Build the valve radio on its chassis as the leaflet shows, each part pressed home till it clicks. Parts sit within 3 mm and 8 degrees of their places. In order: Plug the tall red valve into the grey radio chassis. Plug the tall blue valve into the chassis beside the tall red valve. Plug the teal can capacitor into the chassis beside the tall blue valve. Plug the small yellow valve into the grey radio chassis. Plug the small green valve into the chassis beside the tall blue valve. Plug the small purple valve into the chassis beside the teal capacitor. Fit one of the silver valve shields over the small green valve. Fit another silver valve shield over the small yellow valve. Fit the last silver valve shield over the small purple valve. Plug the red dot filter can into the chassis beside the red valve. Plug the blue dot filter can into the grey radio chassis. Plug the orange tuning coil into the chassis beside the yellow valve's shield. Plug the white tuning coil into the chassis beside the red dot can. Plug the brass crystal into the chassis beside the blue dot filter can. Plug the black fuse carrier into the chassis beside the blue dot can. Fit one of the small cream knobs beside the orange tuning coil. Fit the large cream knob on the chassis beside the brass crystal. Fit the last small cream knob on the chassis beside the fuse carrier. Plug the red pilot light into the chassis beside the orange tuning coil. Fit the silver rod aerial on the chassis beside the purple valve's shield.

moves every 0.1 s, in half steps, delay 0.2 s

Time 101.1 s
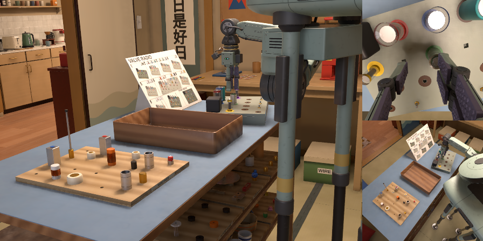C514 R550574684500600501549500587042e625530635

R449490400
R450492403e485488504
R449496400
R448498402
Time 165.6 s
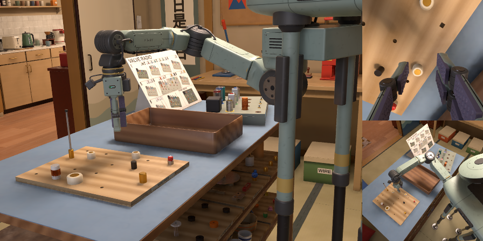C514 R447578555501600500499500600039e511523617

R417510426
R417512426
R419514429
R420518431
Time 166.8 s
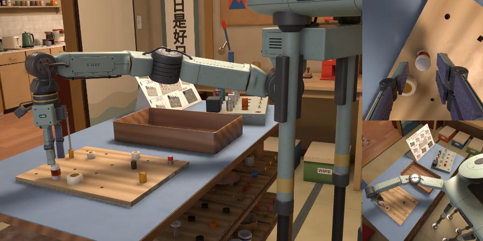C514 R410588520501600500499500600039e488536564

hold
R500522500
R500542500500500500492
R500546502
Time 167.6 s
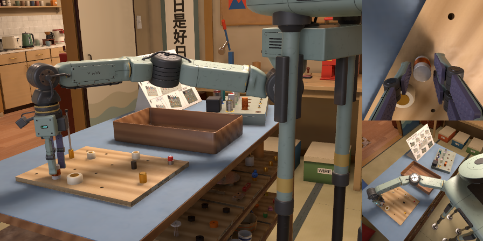C514 R410596520500600500498500600031e487540566

R500500500500500500469
hold
hold
hold
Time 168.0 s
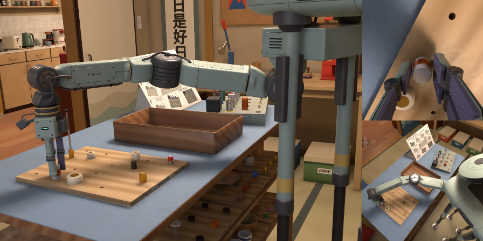C514 R410597520500600500499500600029e487540566

hold
hold
hold
hold
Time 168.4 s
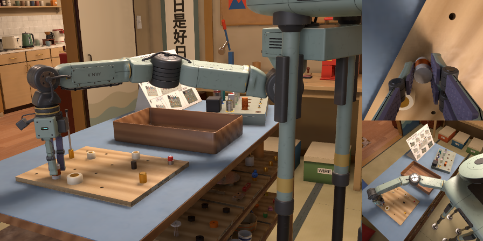C514 R410597520500600500499500600022e487540566

R500474500
R504450503
R520442519
R539456539
R558466562e526460610
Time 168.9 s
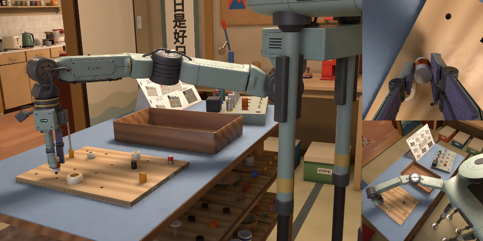C514 R410590520500600500498500600022e487537566

R573472574e538458622
R578478579
R580480581
R582482582
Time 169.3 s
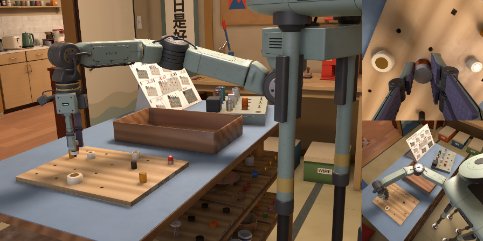C514 R423583534499600500499500600022e493529587

R582482583
R582486582e566496596
R580486579e563514589
R580488581
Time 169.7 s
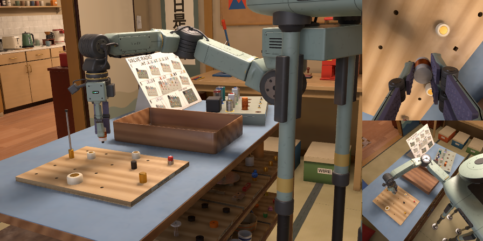C514 R440579551499600500499500600022e505523610

R580488583
R580486581
R580488581
R582488582
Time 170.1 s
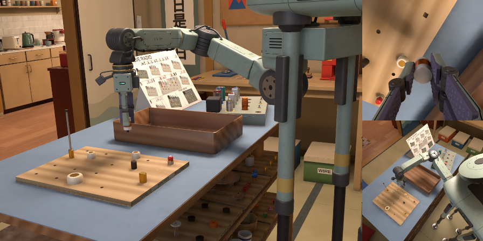C514 R457576568499600500499500600022e521523628

R582490582
R580490581e598514549
R580490583
R582490583e613506533
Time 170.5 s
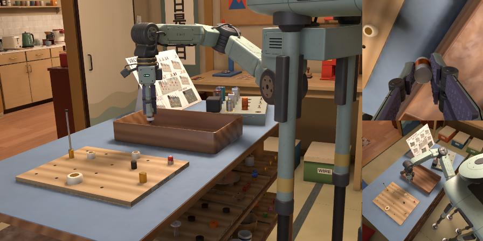C514 R474574585499600500499500600022e541523640

R582490582e616498521
R580490579
R580490581
R580492581
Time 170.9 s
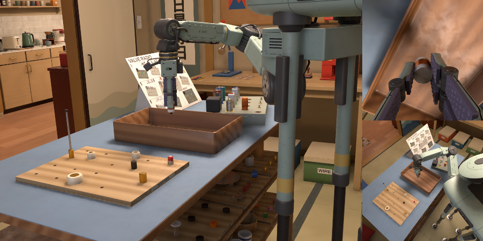C514 R491572602499600500499500600022e565525648

R582492582e609516496
R582492583e616496481
R580492581e611484468
R578494579e601498469
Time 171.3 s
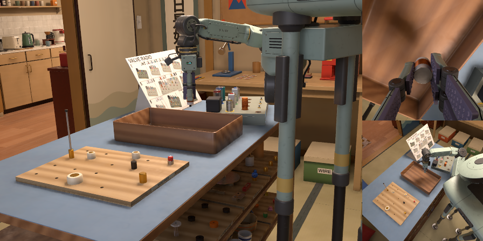C514 R508570620499600500499500600022e588529649

R578494581e593500466
R578496581e586496461
R582496582e580498458
R582498582e571488453
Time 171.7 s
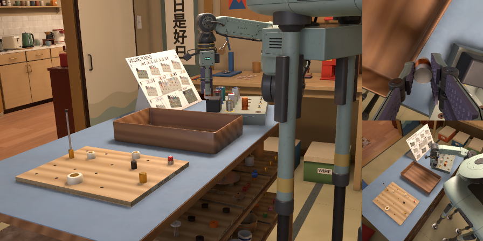C514 R525568637500600500498500600022e611528642

R580500581e560492458
R580502581e551508466
R580506581e544518474
R580512579e537494467
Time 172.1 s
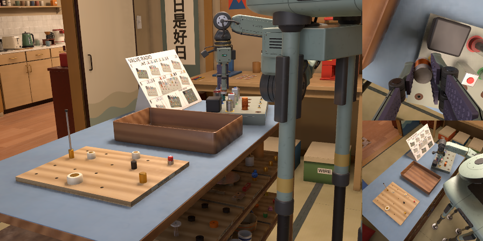C514 R542568654500600500498500600022e626527633

R576516579e530492470
R573526574
R566540567
R539546541
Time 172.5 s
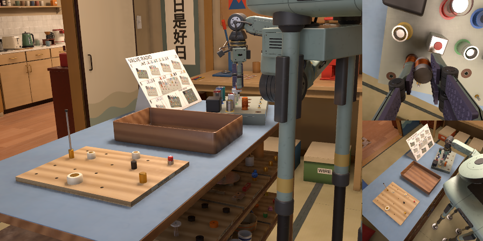C514 R559571671500600500498500600022e634528627

R516546518
R501528504
R498510500
hold
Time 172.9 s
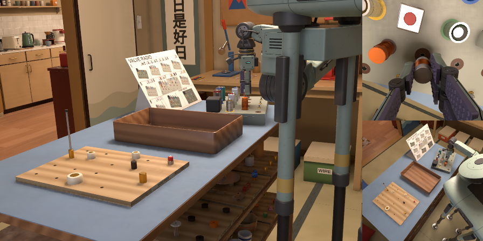C514 R567580679500600500499500600022e638533626

hold
R498514500
R498526498
R498528498
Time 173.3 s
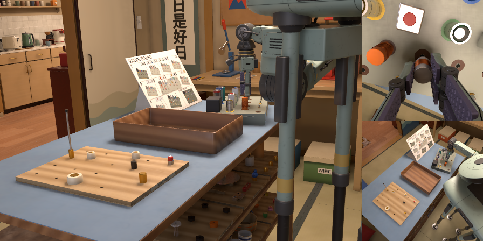C514 R566581679500600500499500600022e638534626

R498522500
R500522500
R500524500
R500516500
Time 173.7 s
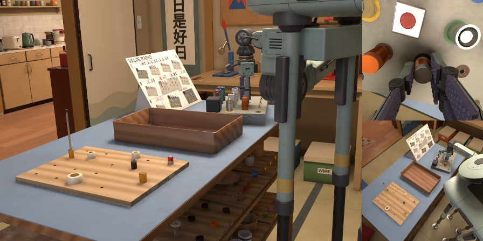C514 R566586679500600500499500600022e639537626

hold
hold
R500504500
R498498500
R498496500
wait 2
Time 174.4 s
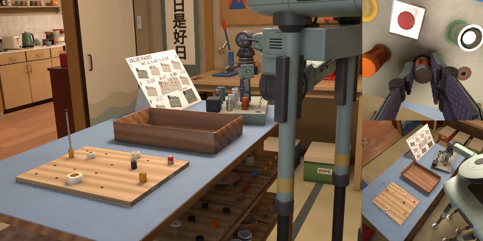C514 R566588679500600501498499600022e639538626

R500496500498500500514
hold
hold
hold
hold
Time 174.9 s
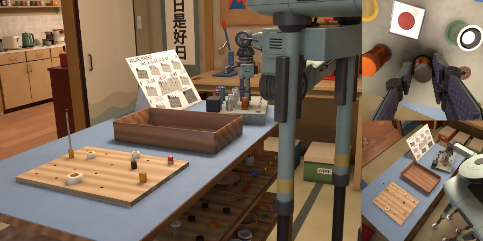C514 R566587679500600500498500600031e639537626

hold
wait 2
R500480500
R498460498
R490444483
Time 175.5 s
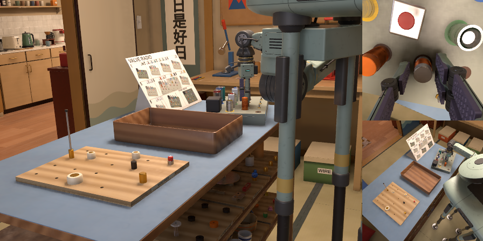C514 R566587679500600500498500600036e639537626

R479440463500500500497
R464448437
R454462417
R450476407
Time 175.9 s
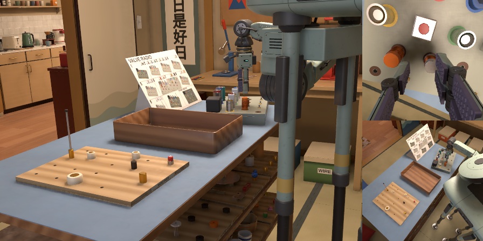C514 R563575673500600500499500600035e638532625

R446484402
R444492402
R446496404
R446498402
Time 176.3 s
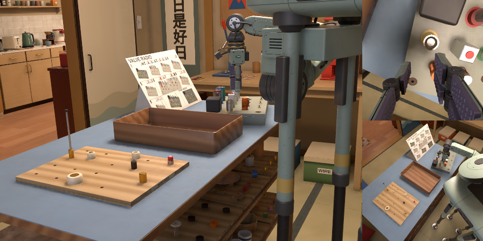C514 R552570653501600501498499600033e636526624

R444500402
R442502402e460486529
R444504402e448496540
R444506402e437508550
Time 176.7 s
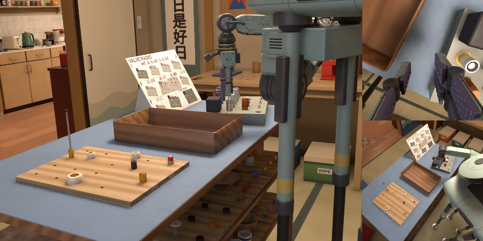C514 R540570632501600501498499600033e631520626

R445508400e425504551
R444508402e411502551
R444508402e397500549
R444510402e383506547
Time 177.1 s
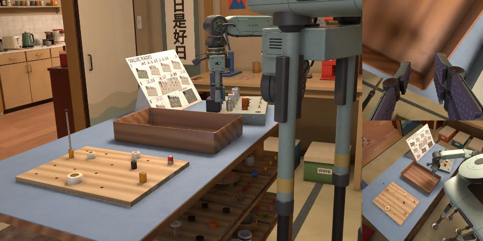C514 R529571611501600501499499600033e617519635

R444510402e369510541
R444510404e361506528
R444510402e353508517
R446510402e348512502
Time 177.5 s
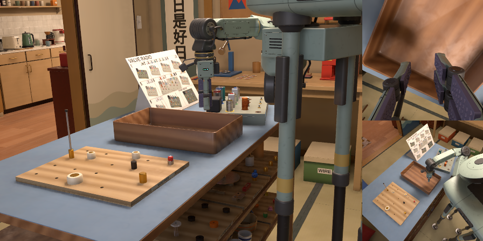C514 R517573591501600501498499600033e592519645

R444512402e348514488
R444512402e350520476
R445512400e358506459
R446512402e370506448
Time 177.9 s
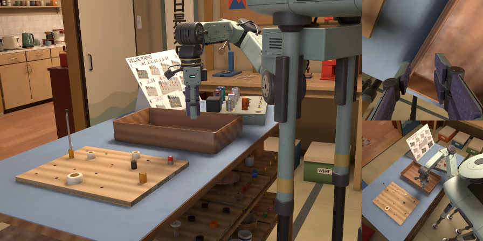C514 R506575570501600500499500600033e560520645

R446514402e377512439
R444516402e390508431
R444514406e403502425
R444514402e400524420
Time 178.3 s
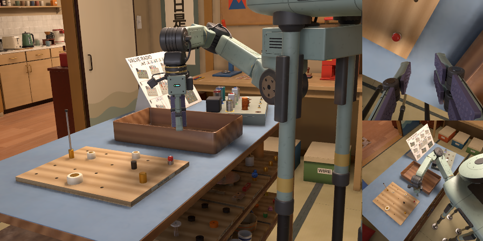C514 R495578549501600501498500600033e530522634

R444516402e410530419
R444520402e423518413
R444522402e435508411
R446526406e443510410
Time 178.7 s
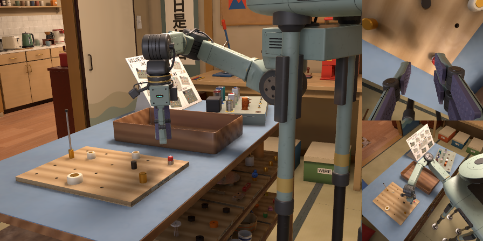C514 R483581528501600500499500600033e510525617

R449532413e451516415
R464536439e467518441
R478536467e484516472
R489524489e493514491
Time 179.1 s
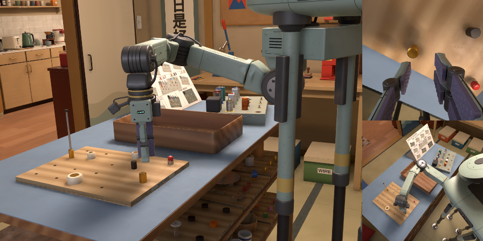C514 R473587509501600501498499600033e497527597

hold
hold
R500500500500500502500
hold
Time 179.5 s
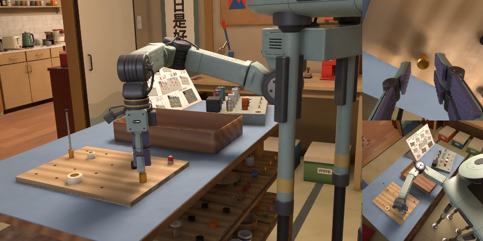C514 R471591506501600500498500600033e495530593

R500504500
R500520502
R500538502500500500494
R500540500
